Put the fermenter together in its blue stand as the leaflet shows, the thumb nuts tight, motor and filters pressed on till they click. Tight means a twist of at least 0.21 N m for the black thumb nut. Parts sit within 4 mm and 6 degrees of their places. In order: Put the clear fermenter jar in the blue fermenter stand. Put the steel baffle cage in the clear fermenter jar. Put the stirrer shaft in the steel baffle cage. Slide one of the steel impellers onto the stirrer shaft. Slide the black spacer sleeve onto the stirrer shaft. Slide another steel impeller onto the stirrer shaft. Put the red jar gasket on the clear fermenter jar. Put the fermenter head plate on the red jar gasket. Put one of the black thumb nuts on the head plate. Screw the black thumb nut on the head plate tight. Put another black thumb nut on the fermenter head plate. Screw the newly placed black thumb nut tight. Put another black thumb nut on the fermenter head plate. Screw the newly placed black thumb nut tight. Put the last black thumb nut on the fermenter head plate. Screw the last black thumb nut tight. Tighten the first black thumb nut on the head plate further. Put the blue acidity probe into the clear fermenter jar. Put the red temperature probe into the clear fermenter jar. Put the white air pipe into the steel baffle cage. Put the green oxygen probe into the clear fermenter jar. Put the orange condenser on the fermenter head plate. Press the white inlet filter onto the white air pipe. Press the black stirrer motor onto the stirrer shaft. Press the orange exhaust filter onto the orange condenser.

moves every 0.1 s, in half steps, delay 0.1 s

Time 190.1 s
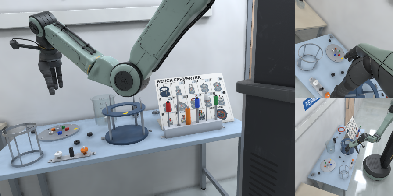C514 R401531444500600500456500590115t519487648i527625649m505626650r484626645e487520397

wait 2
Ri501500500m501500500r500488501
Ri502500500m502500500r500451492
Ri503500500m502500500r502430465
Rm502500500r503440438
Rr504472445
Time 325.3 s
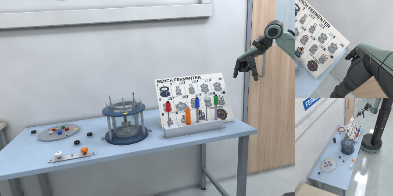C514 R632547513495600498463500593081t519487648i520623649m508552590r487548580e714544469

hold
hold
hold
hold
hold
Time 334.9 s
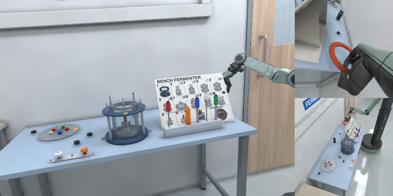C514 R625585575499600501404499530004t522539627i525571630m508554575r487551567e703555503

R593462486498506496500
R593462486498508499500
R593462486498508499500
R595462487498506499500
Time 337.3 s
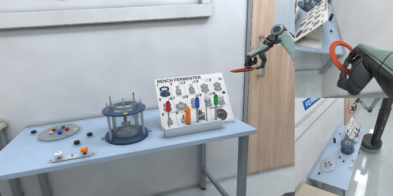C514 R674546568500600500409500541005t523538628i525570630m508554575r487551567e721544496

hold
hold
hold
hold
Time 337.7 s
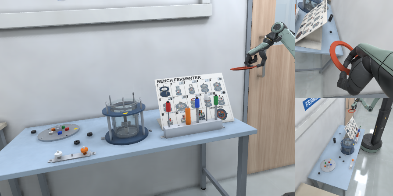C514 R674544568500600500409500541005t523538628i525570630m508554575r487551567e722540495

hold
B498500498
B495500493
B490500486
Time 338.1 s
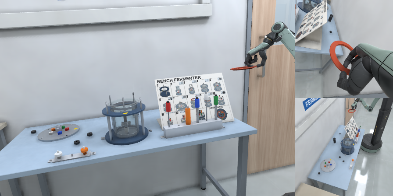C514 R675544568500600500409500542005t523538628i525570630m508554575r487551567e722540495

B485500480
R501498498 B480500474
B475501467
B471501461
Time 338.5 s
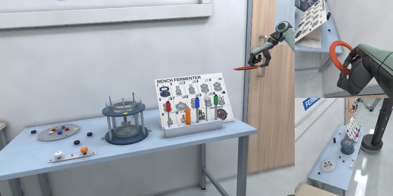C514 R680544564500600500412500548005t523538628i525570630m508554575r487551567e721540489

B467501458
B464502453
R499500497 B460502447
R501500498500502500500 B457502445
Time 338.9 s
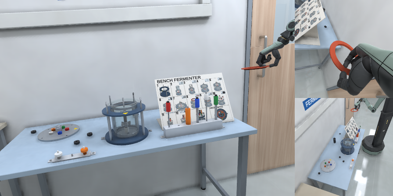C514 R690544556500600500420500560005t523538628i525570630m508554575r487551567e720540476

B455502441
B453503438
B451503435
B449503435
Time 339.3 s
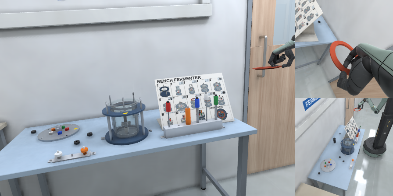C514 R701544541500600500433500574005t523538628i525570630m508554575r487551567e716540458

B449503434
B448503433
B449504433
B449504433
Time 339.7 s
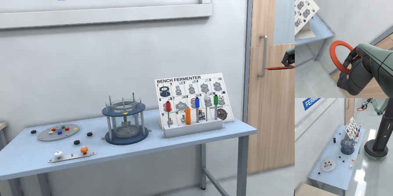C514 R709544524500600500450500587005t523538628i525570630m508554575r487551567e707540440

B451503437
B452503439
B454503440
B456503444
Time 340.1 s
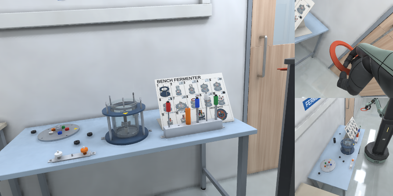C514 R714544506500600500469500595005t523538628i525570630m508554575r487551567e694540423

B459503448
B463502452
B466502458
B470502462
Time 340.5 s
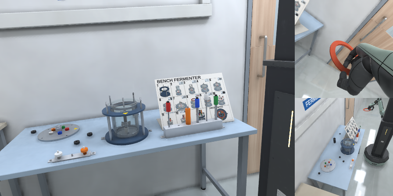C514 R714544491500600500484500599005t523538628i525570630m508554575r487551567e682540412

B474502467
B479501473
B483501480
R501500503 B488501484
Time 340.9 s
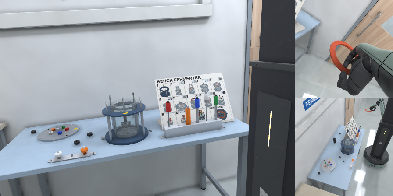C514 R714544482500600500494500600005t523538628i525570630m508554575r487551567e673540406

R499500502500498500500 B493501490
hold
B497501497
B491501497
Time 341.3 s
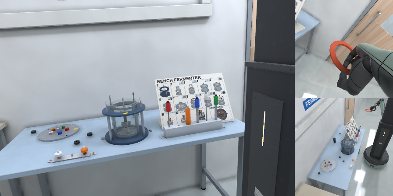C514 R713544480500600500495500600005t523538628i525570630m508554575r487551567e670540405

B485501499
B479501503
B474501504
B469500506
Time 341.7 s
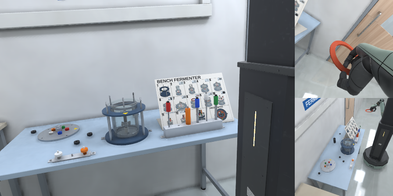C514 R707544478500600500497500600005t523538628i525570630m508554575r487551567e664540404

B464500507
B458500506
B454500506
B450499507
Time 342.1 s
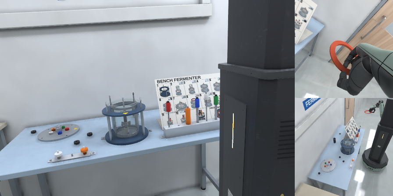C514 R690545478500600500497500600005t523538628i525570630m508554575r487551567e648540404

B447499506
B444499504
B441499503
B438499503
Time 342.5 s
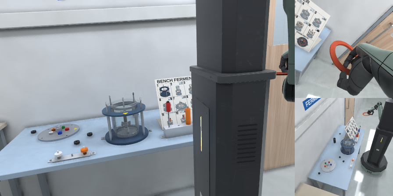C514 R665544478500600500496500600005t523538628i525570630m508554575r487551567e624540403

B437499502
B437499502
B436499501
B436499500
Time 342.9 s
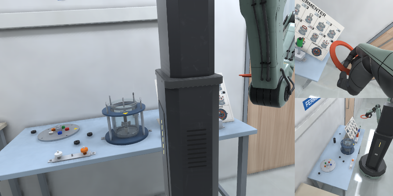C514 R636544477500600500495500600005t523538628i525570630m508554575r487551567e596540402

B437499499
B438499499
B439499498
B442499498
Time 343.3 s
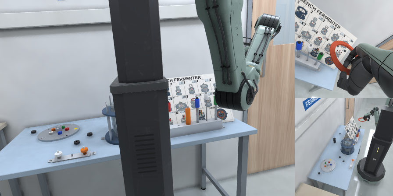C514 R608544476500600500495500600005t523538628i525570630m508554575r487551567e568540401

B445499498
B448500498
B451500498
B455500499
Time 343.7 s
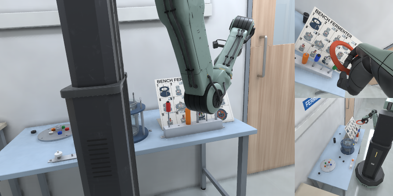C514 R584544475500600500495500600005t523538628i525570630m508554575r487551567e543540400

B460500500
R502500501 B465500500
B471500500
B476500500
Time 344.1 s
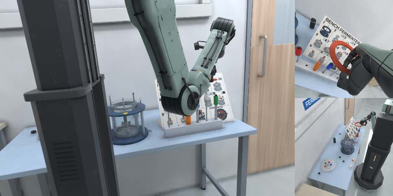C514 R566544474500600500495500600005t523538628i525570630m508554575r487551567e525540399

B481500500
B487500500
B493500500
B496500501
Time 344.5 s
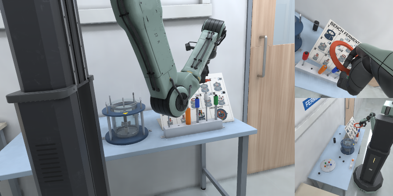C514 R559544474500600500495500600005t523538628i525570630m508554575r487551567e516540399

B492500503
B483499506
B473499508
B464499508
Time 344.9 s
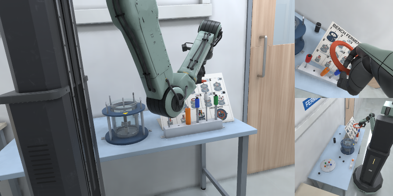C514 R553545475499600500494500600005t523538628i525570630m508554575r487551567e512540399

B457499510
B451499513
B446499515
B443499516
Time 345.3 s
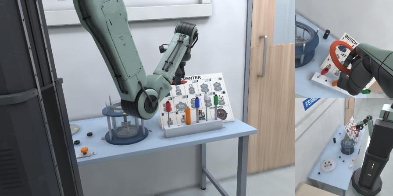C514 R529544477500600500490500600005t523538628i525570630m508554575r487551567e492540400

B442499517
B441499517
B443499516
B447499515
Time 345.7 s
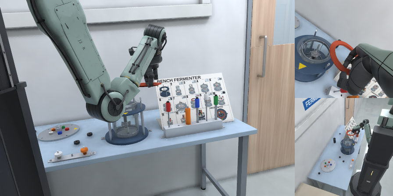C514 R497544478500600500485500599005t523538628i525570630m508554575r487551567e465540399

B453499513
B459499511
B467499509
B476500506
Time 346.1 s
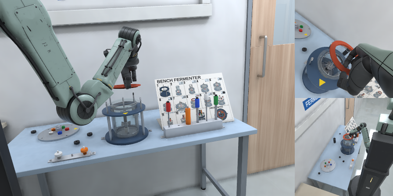C514 R473544478500600500481500598005t523538628i525570630m508554575r487551567e443540397

B486500503
B495500502
hold
hold
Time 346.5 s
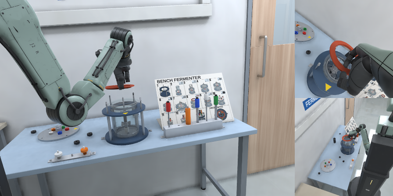C514 R467544477500600500480500598005t523538628i525570630m508554575r487551567e436540396

hold
hold
hold
hold
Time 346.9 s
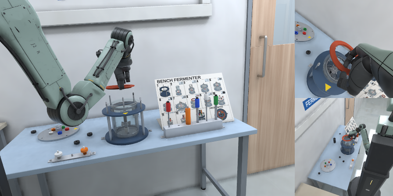C514 R467544477500600500480500598005t523538628i525570630m508554575r487551567e436540396

hold
R505520496
R508540493
R508546493
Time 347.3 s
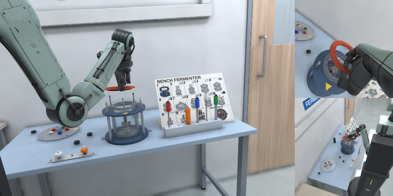C514 R468548477500600500480500598005t523538628i525570630m508554575r487551567e435541395

R508540493
R506524497
hold
hold
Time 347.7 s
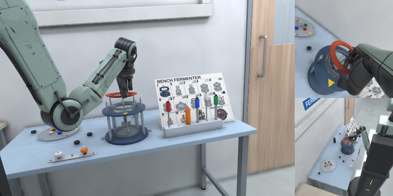C514 R469554476500600500480500598005t523538628i525570630m508554575r487551567e433542392

hold
R501504498499500495500
R504512498497500489500
R503518499498500492500
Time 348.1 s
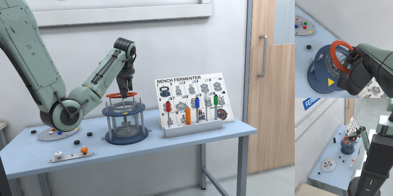C514 R470555476503600499480502598005t523538628i525570630m508554575r487551567e433542391

R502524501499500495500
R502522501
R500516500
R498512503
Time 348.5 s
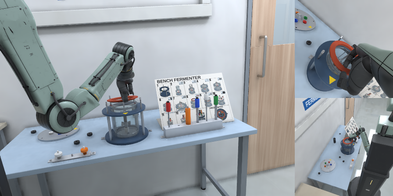C514 R470560476506600498480504598005t523538628i525570630m508554575r487551567e431543390

R499510506
R499506506502500501500
R499504506503500502500
R499506502504500500500
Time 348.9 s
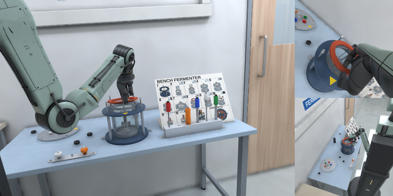C514 R470562477506600498480503598005t523537628i525570630m508554575r487551567e430543389

R498506499504500500500t503510497i501491494
R498506499506500501500
R501506498506500501500
R501506498504500500500
